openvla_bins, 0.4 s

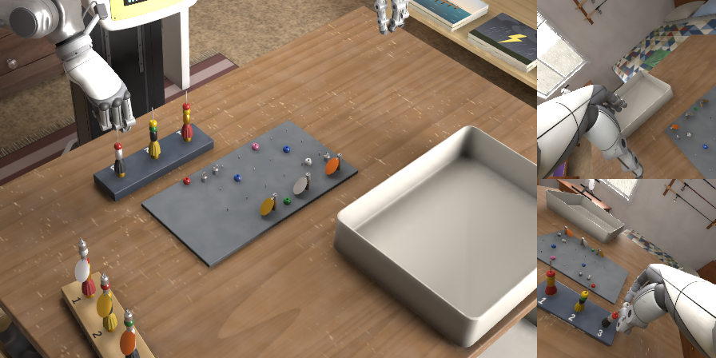R -275 -97 1612, 2 70 71, 67 52 -53, 2, tips 18 37 122, 19 64 123, 7 47 74, -10 45 66. L 174 -304 1599, -5 72 69, -56 -59 58, 104, tips 9 10 133, 25 -112 135, 6 -113 135, -11 -113 131. Camera 1203, 5 -72 -69

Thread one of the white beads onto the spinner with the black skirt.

128 129 128 128 128 128 0 128 128 128 128 128 128 128 128 128 128 128 128 128 128 128 128 128 128 255 128 128 128 128 128 128 128 128 128 128 128 128
